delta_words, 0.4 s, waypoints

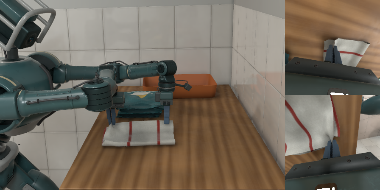R -138 517 1470, 2 98 18, -100 1 8, 4. L 80 518 1463, -2 99 -11, -7 -11 -99, 3. Base. Camera 564, -1 27 96, 100 3 0

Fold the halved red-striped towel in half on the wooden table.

R left 2 up 19 near 22 tipaway 7 open 2 L left 2 up 21 near 22 close 3 B500500500
